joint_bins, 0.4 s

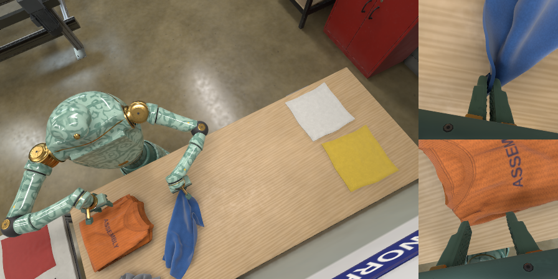R joints 103 38 -88 129 127 -112 128, 378 -123 1013, 9 0 -100, -1 -100 0, 50. L joints 59 52 -59 114 110 -121 95, 437 258 882, 0 1 -100, -1 -100 -1, 6. Torso joints 307. Base. Camera 752 396 2189, -36 8 -93, 44 89 -9

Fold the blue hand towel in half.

128 128 128 128 128 128 128 115 128 129 128 129 128 128 128 16 128 127 144 128
